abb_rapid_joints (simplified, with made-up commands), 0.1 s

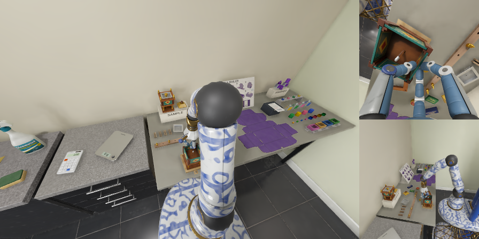R joints -5 16 -16 125 8 43 -17, 403 -49 128, -5 3 -100, 100 1 -5, 8, tips 0 -15 146, 9 6 145, -8 6 146. Torso joints 582. Base. Camera 19 129 759, 68 -19 -70, -27 -96 0
MoveAbsJ [-5.0,16.1,-15.7,125.0,8.2,42.7,-16.7], v10, fine, tool0;
g_MoveTo 8.0;
Set_thumb [0.0,-14.6,145.9];
Set_index [9.3,6.1,145.4];
Set_middle [-8.2,6.3,146.1];
Set_torso [581.7];
Set_base [0.0,0.0,0.0];

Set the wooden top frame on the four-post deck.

MoveAbsJ [-5.1,12.9,-16.6,123.0,6.6,47.8,-15.1], v150, fine, tool0;
g_MoveTo 22.1;
Set_thumb [0.0,-22.6,145.9];
Set_index [18.3,11.1,146.4];
Set_middle [-19.2,11.3,146.1];
